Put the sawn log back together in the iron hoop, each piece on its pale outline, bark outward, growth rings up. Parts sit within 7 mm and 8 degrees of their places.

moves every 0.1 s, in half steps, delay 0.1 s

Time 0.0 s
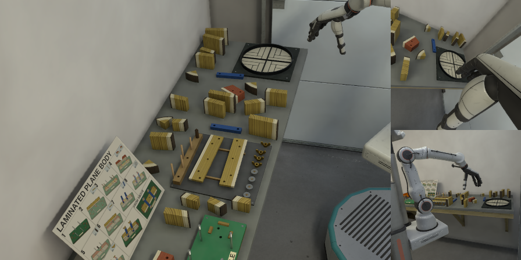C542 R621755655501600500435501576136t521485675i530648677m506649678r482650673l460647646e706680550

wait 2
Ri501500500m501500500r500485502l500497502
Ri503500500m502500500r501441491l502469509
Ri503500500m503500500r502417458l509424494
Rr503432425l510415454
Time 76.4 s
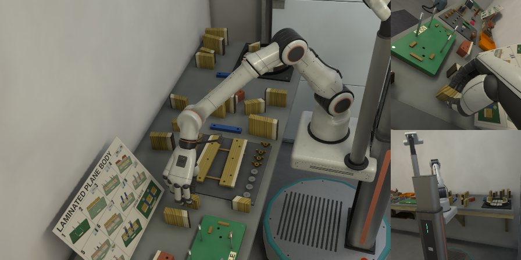C542 R469808502501600500461501408021t521544676i534587678m508587678r486557589l470556580e564695564

R507432510500504500500r500501496l500501497
R512414521500508500500r500501496l500501497
R525410541500516500500
R533418563500526500500r499501496l500501497
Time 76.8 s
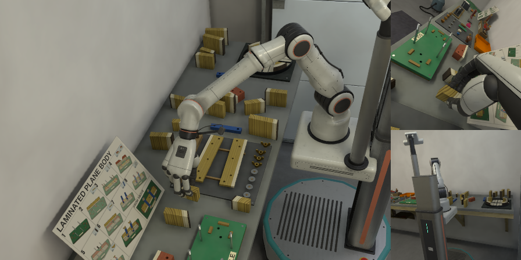C542 R470793505500600500457500410021t521544676i534586678m509587678r486558583l470558576e574689568

R540438579500532500500
R544456592502536499500
R545476596502538499500t502512497r500502499l500501499
R540486597502538499500
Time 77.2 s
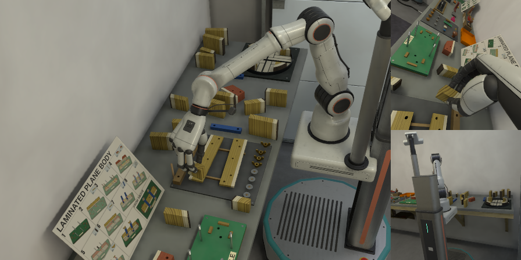C542 R477782520500600499439499421021t521544676i534586678m509587678r486558581l469559573e588682574

R539494598503538498500
R537496599503538498500r499502499
R536498600502538499500
R534498601502538499500
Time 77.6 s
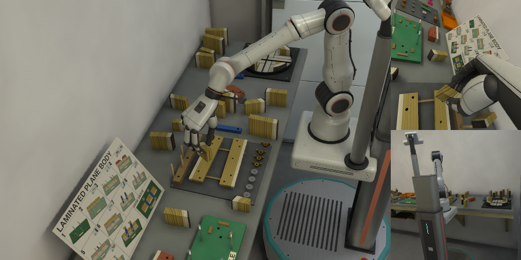C542 R486779543500600499417499445021t521544676i534587678m509587678r486561580l469560572e609678580

R534500601503538498500
R531500601503538498500
R531498604504538499500
R531498604504538499500
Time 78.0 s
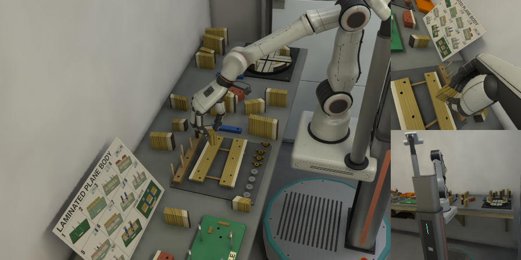C542 R493779564500600498404499471021t521544676i534587678m509587678r485561579l469560572e621679580

R531498601503538498500
R528500600503538498500
R530500602503538498500
R531498604503538498500
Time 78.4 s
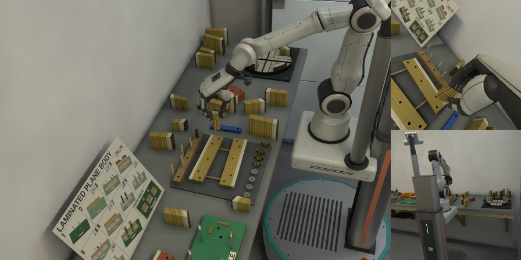C542 R499779586500600498400500499021t521544676i534587678m509587678r485561579l469560572e629680578

R531498601504538499500
R531500601504538499500
R533498600503538498500
R536498600503538498500
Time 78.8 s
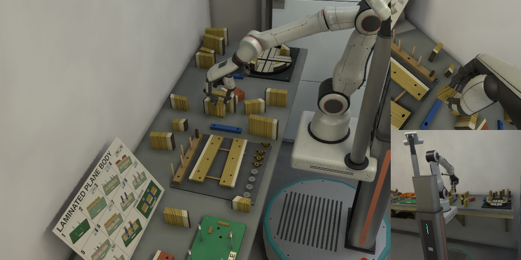C542 R505779607499600498404500527021t521544676i534587678m509587678r485561579l469560572e632680574

R536498600505538496500
R538500601505538496500
R540500599503540498500
R543498597503540498500
